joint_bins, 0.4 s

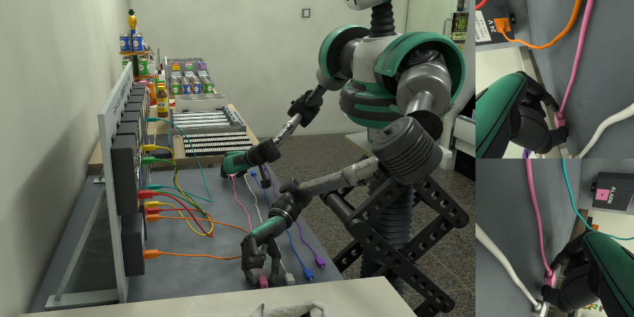R joints 23 44 -58 114 -22 -101 39, 410 -289 772, -3 -78 -62, 100 -4 0, 13, tips 15 27 124, 15 67 125, 6 44 74, -10 41 66, -22 40 59. L joints 69 57 -108 113 2 -91 61, 440 342 772, 4 79 -62, -100 5 1, 13, tips 15 -27 124, 15 -67 125, 7 -43 74, -10 -41 66, -21 -39 60. Torso joints 257. Base. Camera 626 1168 1336, -15 -93 -32, -99 16 -1

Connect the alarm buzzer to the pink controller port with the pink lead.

128 128 128 127 128 128 128 24 127 130 129 128 124 129 128 128 128 128 128 128 128 128 128 128 127 128 127 128 128 128 21 128 125 128 129 131 128 128 128 128 128 128 128 128 128 128 128 128 128 128
